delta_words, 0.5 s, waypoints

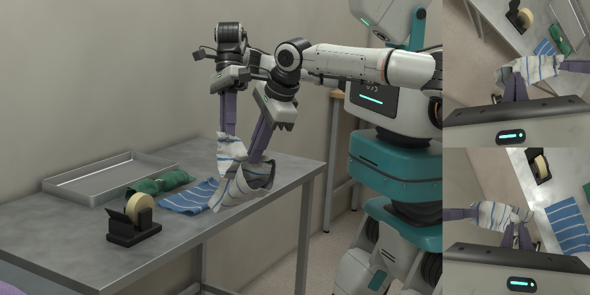R 29 401 1461, 2 92 -39, -38 37 85, 12. L 85 402 1318, -25 92 31, -28 -37 88, 3. Base. Camera 1446, 1 28 96, 100 -3 0

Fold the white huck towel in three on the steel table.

R away 1 tipaway 0 close 4 L away 1 tipaway 0 open 1 B506500588
